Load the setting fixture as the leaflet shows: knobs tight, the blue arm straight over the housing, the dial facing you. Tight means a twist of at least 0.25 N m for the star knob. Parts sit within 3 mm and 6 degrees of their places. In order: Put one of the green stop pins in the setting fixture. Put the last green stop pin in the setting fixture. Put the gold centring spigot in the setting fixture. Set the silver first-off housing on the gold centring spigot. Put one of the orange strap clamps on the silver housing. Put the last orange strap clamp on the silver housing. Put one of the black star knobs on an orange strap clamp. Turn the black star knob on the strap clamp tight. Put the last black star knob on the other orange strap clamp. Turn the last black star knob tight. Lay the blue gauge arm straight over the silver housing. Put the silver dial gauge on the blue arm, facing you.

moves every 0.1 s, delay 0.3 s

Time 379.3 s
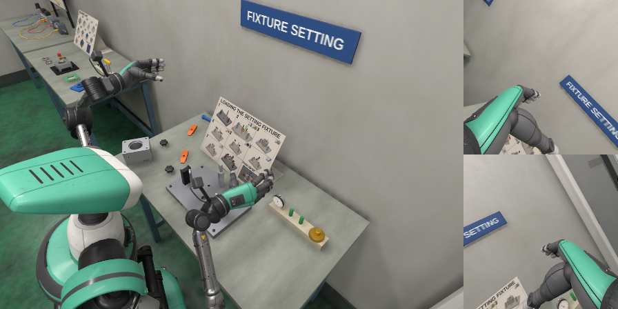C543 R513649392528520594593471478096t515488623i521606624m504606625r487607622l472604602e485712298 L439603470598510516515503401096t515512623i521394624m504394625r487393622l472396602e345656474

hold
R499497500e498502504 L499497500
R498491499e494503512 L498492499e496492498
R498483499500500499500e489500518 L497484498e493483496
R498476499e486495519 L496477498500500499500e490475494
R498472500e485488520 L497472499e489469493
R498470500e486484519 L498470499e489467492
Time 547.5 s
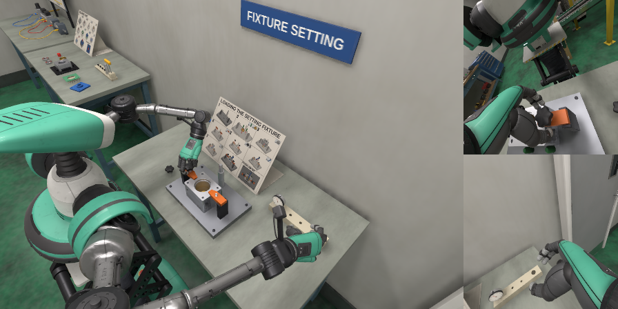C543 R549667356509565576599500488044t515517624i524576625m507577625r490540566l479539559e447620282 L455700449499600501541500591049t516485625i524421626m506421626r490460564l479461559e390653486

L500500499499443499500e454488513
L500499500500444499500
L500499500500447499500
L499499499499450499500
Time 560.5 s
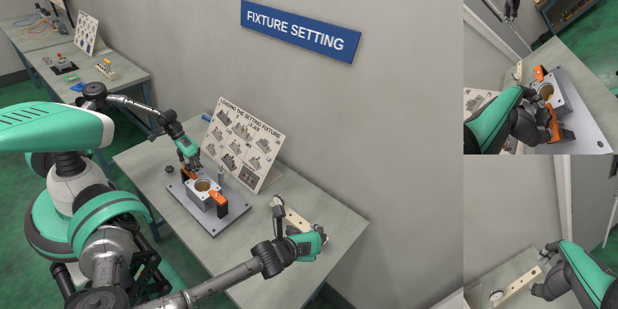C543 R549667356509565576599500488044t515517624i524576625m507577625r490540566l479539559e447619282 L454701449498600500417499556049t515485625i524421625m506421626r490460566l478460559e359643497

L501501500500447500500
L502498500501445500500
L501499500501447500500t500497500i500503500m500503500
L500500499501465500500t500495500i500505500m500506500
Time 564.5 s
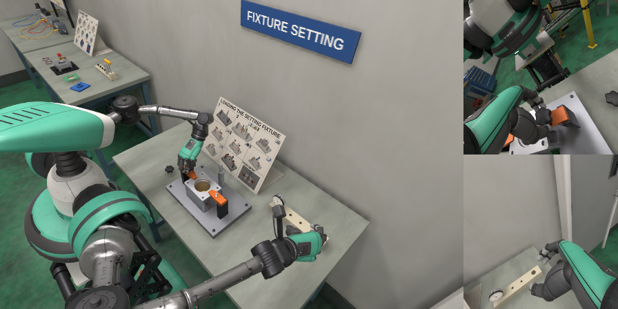C543 R549667356509565576599500488044t515517624i524576625m507577625r490540566l479539559e447619282 L454700449500600499572501570032t517478625i524431625m505431626r490457556l478458550e395651482

Lt499502499i500497500m500497500
Lt499507499i500492500m500492500r500502504l500501503
Lr500501503
Lt499504500i500496500r500502507l501502506
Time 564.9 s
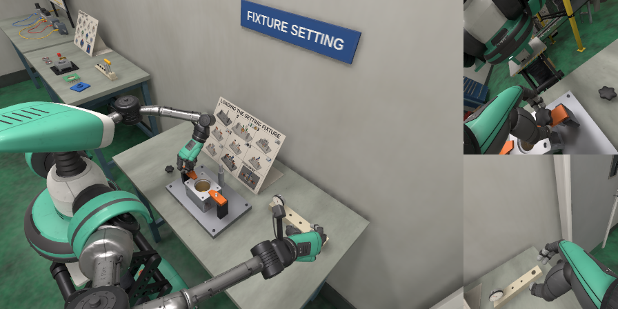C543 R549667356509565576599500488044t515517624i524576625m507577625r490540566l479539559e447619282 L454701449500600499574501568036t516480625i524429626m505429626r490457556l478458550e395651482

Lm501499500r500501504l500501503
L500500500500488500500t500499500r500500504
L500500500500468500500r500500502l500500502
L500500501500451500500r500500502e465501523
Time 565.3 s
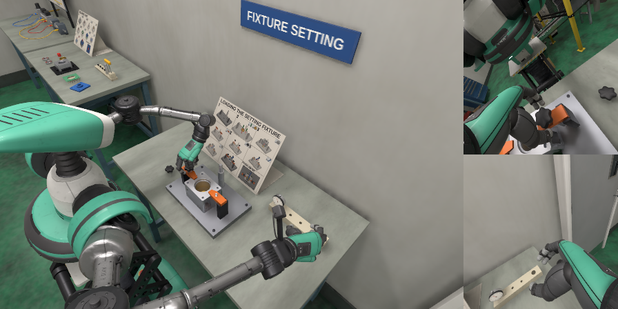C543 R549667356509565576599500488044t515517624i524576625m507577625r490540566l479539559e447619282 L454701449500600500573500568050t515486624i524421626m506421626r490458560l478460554e395651482

L499500502500444500500r500500502
L499499502500442499500r500500502l501500501
L499500501500442499500r500501501l501500501e449495521
L500499500499443499500
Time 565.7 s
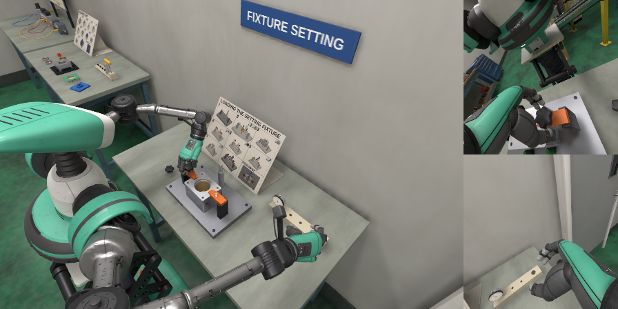C543 R549667356509565576599500488044t515517624i524576625m507577625r490540566l479539559e447619282 L454701449499600501535500594049t515485624i524421626m507421626r490459564l478460558e384652489

L500499499499443499500l500501501
L499499499499445499500e461481507
L499498500500449498500
L500499500500453498500
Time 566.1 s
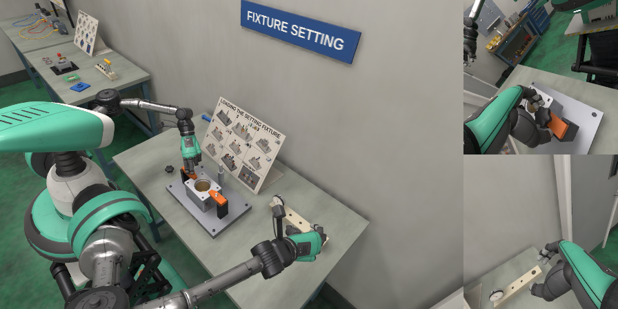C543 R549667356509565576599500488044t515517624i524576625m507577625r490540566l479539559e447619282 L454701449499600501468498595049t515485624i524421626m507421626r490460566l479460559e370650495

L500499499500455499500
L500500499499456499500e498493498
L500500499500454500500e508506500
L500500500500449500500
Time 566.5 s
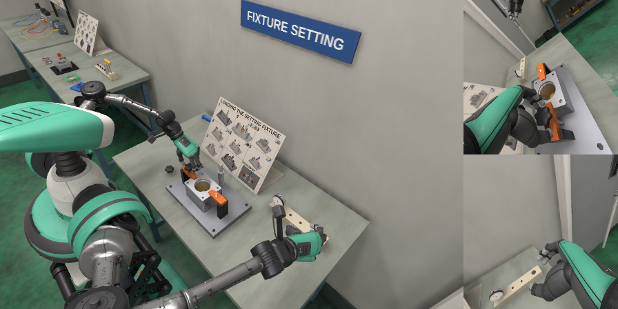C543 R549667356509565576599500488044t515517624i524576625m507577625r490540566l479539559e447619282 L454701449499600501413499550049t515485624i524421626m507421626r490460566l478461559e358642497

L501498500500445499500
L500501500501443499500
L501500499501453500500t500495500i500505500m500506499
L501499499501473500500
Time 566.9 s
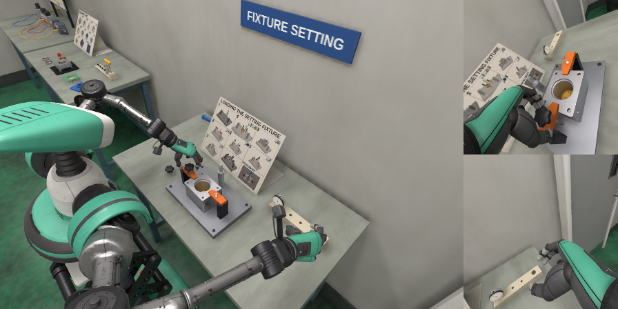C543 R549666356509565576599499488044t515517624i524576625m507577625r490540566l479539559e447619282 L454701449499600500401499488049t515485624i524421626m507421626r490460566l478461559e361641496

Lt500495500i500506500m500506500
Lt500496500i500506500m500505500
Lt500496500i500506500m500505500
L499500500500500501500t500496500i500506500m500501500
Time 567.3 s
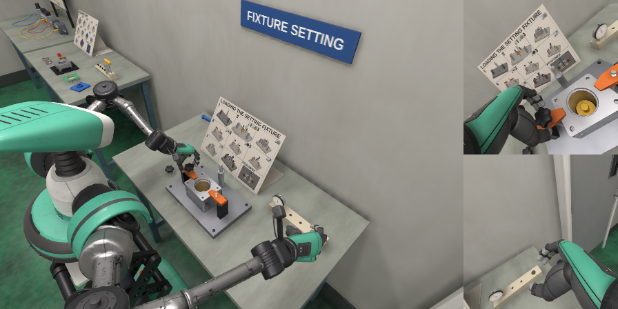C543 R549667356509565576599500488044t515517624i524576625m507577625r490540566l479539559e448619282 L455701449500600500426500432040t515481624i524426626m507427625r490460566l478461559e375641492

Lt500499500i500501500
Lt500495499i499504499m500504499
Lt501488498i499508498m499507498r500500497l501499498
Lt501483496i498511497m499510497
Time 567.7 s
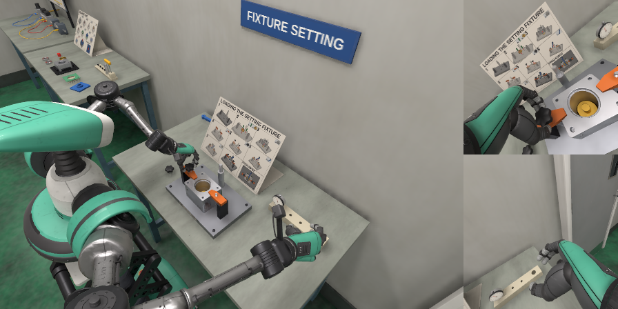C543 R549667356509565576599500488044t515517624i524576625m507577625r490540566l479539559e448619282 L454701449500600500426500432034t515478624i524430626m507429626r490460566l478461559e375641492

Lt501484496r500500497l501499497
Lt501483496i498512497m500510497r500500497
Lr500500497l500500498
Lr500500497l500500498
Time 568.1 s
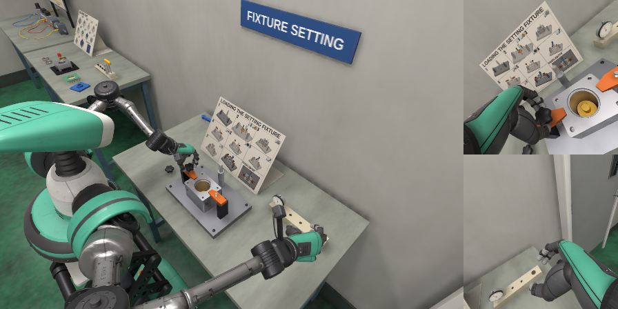C543 R549667356509565576599500488044t515517624i524576625m507577625r490540566l479539559e448619282 L454701449500600500426500432031t515477624i524430626m506430625r490460564l479460558e375641492

Lr500500497l500500498
L499500500500502500500
L499500500500520500500r500499498l500499498e481498506
L499500500500540500500
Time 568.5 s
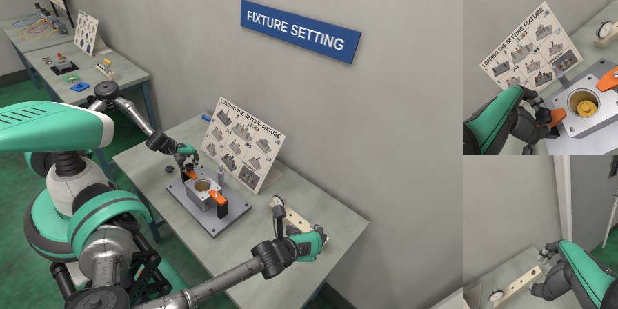C543 R549667356509565576599500488044t515517624i524576625m507577625r490540566l479539559e448619282 L454701449500600500426500432031t515476624i524431626m506430625r490460560l479460555e375641492

L499500500500553500500
L499500500500555500500r500499499l500499498e463506508
L499500500500552500500e474500504
L499500500500548499500
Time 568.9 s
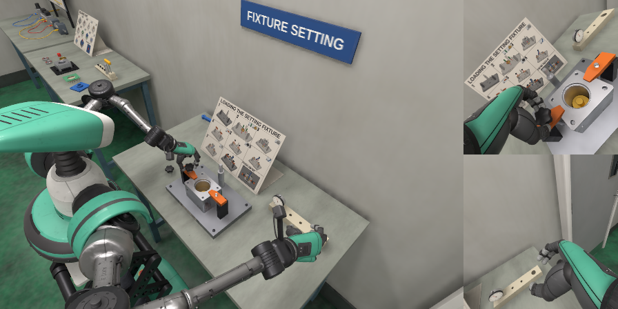C543 R549667356509565576599500488044t515517624i524576625m507577625r490540566l479539559e448619282 L454701449499600500408499461031t515477624i524431626m506431625r490459558l478459552e368641494

L499500500499547499500r499499499
L499500501499547500500
L499500501499548500500e513514500
L500500501500551500500
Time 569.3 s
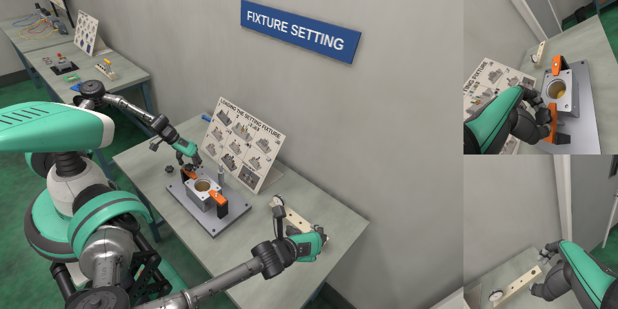C543 R549667356509565576599500488044t515517624i524576625m507577625r490540566l479539559e447619282 L454701449499600501405499530031t515477624i524431626m506431625r490458557l478458551e358642497

L500500501500554501500
L500500500500556501500e542513490
L499500500499557501500
L499500500500558500500e549504481
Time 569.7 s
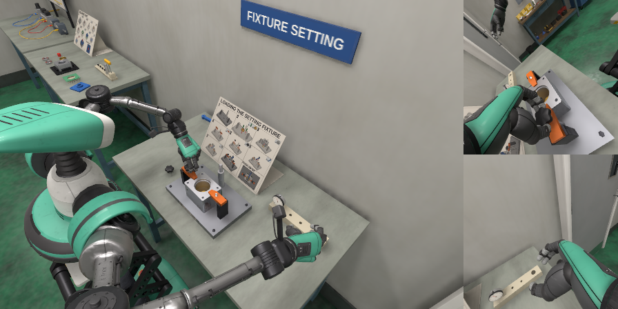C543 R549667356509565576599500488044t515517624i524576625m507577625r490540566l479539559e447619282 L454701449500600501445499583031t516477624i524431626m506431625r490458556l478458551e362648497

L499500500500557500500
L500500500501557500500e548498474
L500500500501555501500t500486497i499508498m500507498r500499500
L500500500501538501500t500495499i500503499m500503499
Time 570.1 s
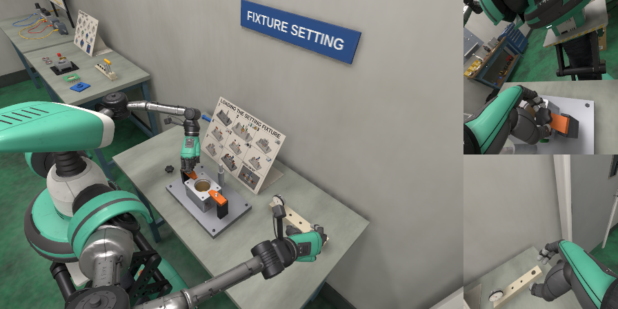C543 R549667356509565576599500488044t515517624i524576625m507577625r490540566l478539559e447619282 L454701449500600500520500598031t515477624i523431626m506431625r490458556l478458551e380652491

Lt500501500i500499500m500499500r500501500
Li500499500m500498500r500501500
Lt499501500i500498500m500498500
L499500500500500500500t499502500i500498500m500498500
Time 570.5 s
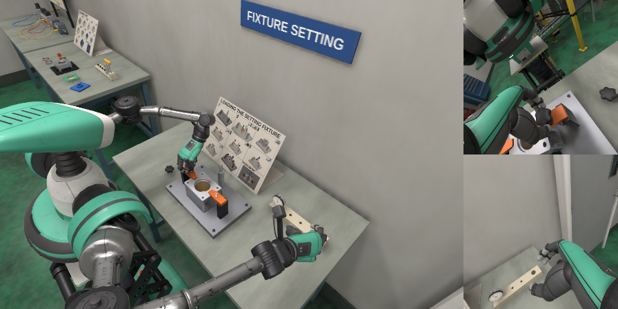C543 R549667356509565576599500488044t515517624i524576625m507577625r490540566l478539559e447619282 L454701449499600500574501568033t516478625i524430626m506430625r490457556l478458551e395652482

Lt500505500i500495500m500495500r500500501l500500501
R500500500 Lt500507500i500493500m500493500r500500503l500501503
Lt500504500r500501503l501503504
Lr500501507l500501504
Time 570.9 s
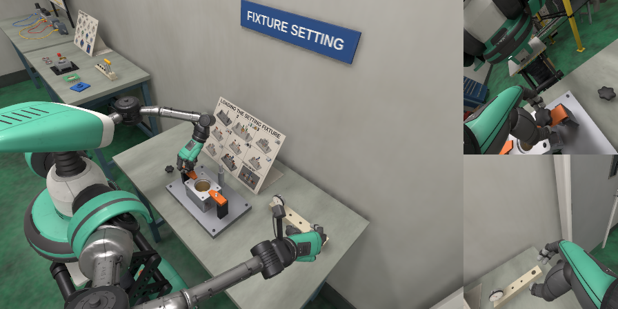C543 R549667356509565576599500488044t515517624i524576625m507577625r490540566l479539559e447619282 L454701449499600500574500568037t515480625i524428626m506428626r490458556l478458551e396652482

Ll500500502
Ll500500502
L500500500500498500500r500500502
L500500500500480500500l500500502e488499509
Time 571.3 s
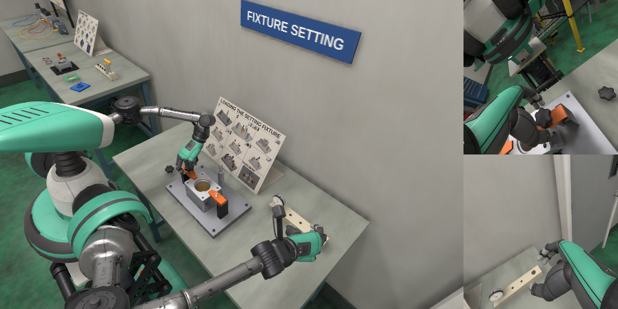C543 R549667356509565576599500488044t515517624i524576625m507577625r490540566l479539559e447619282 L454701449499600500574500568049t515485625i524421626m506422626r490459562l478460555e395652482

L500500500500460500500r500500501l501500502
L500500502500446499500e459500526
L499500502500443499500l501500501
L499499501499442499500l500500501
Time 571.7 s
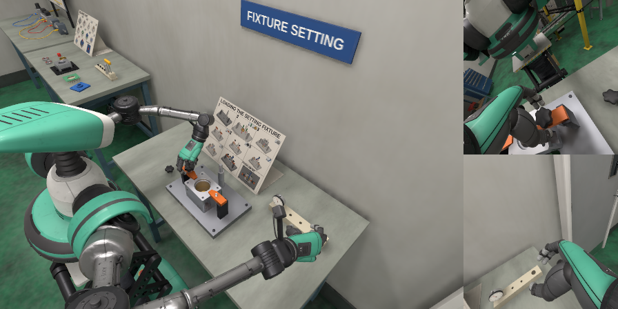C543 R549667356509565576599500488044t515517624i524576625m507577625r490540566l479539559e447619282 L454701449499600500561500579049t515485625i524421626m506421626r490459565l478460557e394652483

L500498500499443499500e449494519
L500499500499442499500
L500499500499443499500e458481509
L499499499499447499500
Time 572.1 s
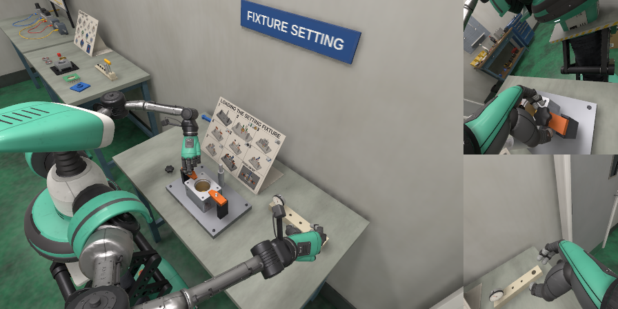C543 R549667356509565576599500488044t515517624i524576625m507577625r490540566l479539559e447619282 L454701449499600501489499599049t515485625i524421626m506421626r490459566l479460559e377652492

L499498499499451499500
L500499499499454499500
L500499499500455499500
L500499499500456499500e502499499
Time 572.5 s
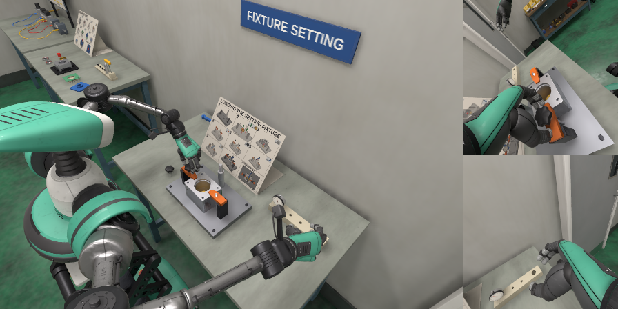C543 R549667356509565576599500488044t515517624i524576625m507577625r490540566l479539559e447619282 L454701449499600501424499565049t515485625i524421626m506421626r490459566l478460559e361646497

L500500499500452500500e513511500
L500500500500447500500
L501499500501444500500
L501498500501444499500t500498500i500502500m500502500
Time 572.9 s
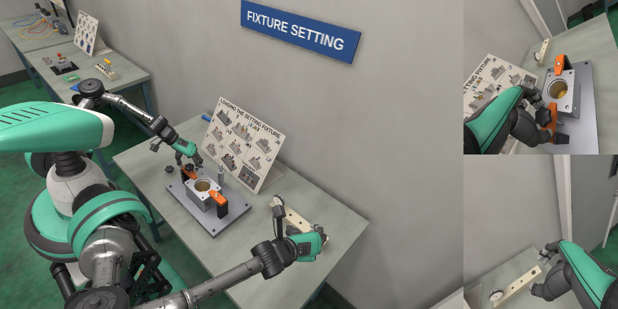C543 R549667356509565576599500488044t515517624i524576625m507577625r490540566l479539559e448619282 L454701449499600500400499509049t515485625i524421626m506421626r490459566l478460559e358640496

L501500499501460500500t500495500i500506500m500505500e538495488
L500500500501481500500t500495500m500505500
Lt500495500i500506500m500505500
Lt500495500i500506500m500505500
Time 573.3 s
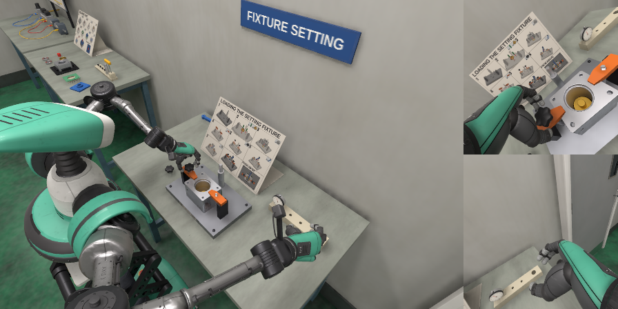C543 R549667356509565576599500488044t515517624i524576625m507577625r490540566l479539559e447619282 L454701449500600499421500438047t515484625i524422626m506423626r490459566l478460559e370642494

L499500500t500495500i500506500m500505500
Lt499500500i500501500m500505500
Lt500497499i499503499m500502499
Lt500490498i499506498m500504498r500500499l501500499
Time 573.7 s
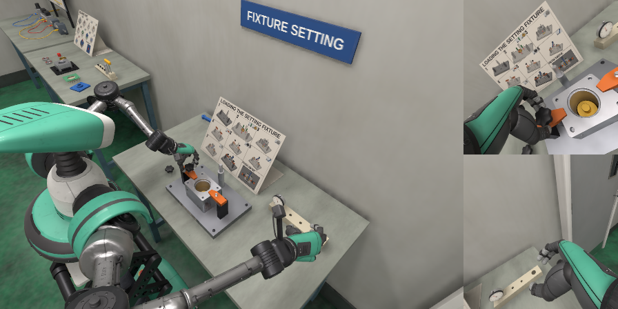C543 R548667356509565576599500488044t515517624i524576625m507577625r490540566l479539559e447620282 L454701449500600500427500432034t515479625i524429626m506429626r490459566l478460559e375641492

Lt501483496i499509498m500507497r500500497l500500497
Ll501500497
Li499509498r500500497
Lt501486497r500500497l501499498
Ll500500498
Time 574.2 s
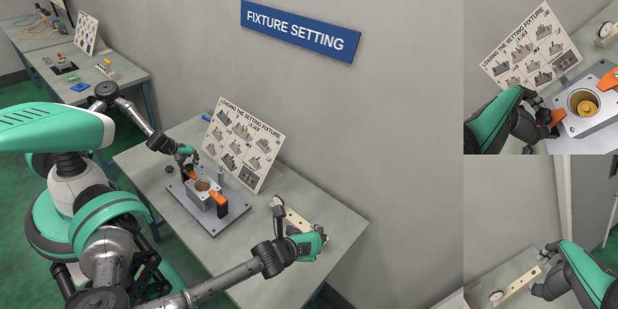C543 R549667356509565576599500488044t515517624i524576625m507577625r490540566l479539559e447620282 L454701449500600500426500432032t515477624i524430625m506431625r490459564l479460558e375641492

Lr500500497l500500498
Ll500500498
L500500500500508500500r500499497l500499498
L500500500500528501500
L499500500500546501500t501484496m500507498r500499498l500499498e461504511
